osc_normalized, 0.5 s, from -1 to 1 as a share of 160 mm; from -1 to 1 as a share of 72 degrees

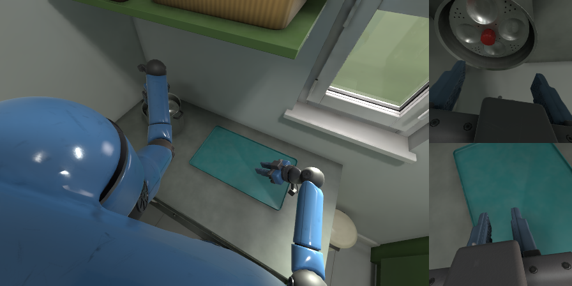R 526 67 160, 14 75 -64, 98 -18 0, 30. L 538 659 288, 16 45 -88, -95 32 0, 94. Base. Camera 92 39 877, 50 31 -81, 53 -85 0

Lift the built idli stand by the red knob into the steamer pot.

[0.000, 0.000, 0.000, 0.000, 0.000, 0.000, 0.35, 0.006, 0.010, -0.006, 0.000, 0.000, 0.000, -1.00, 0.000, 0.000, 0.000]
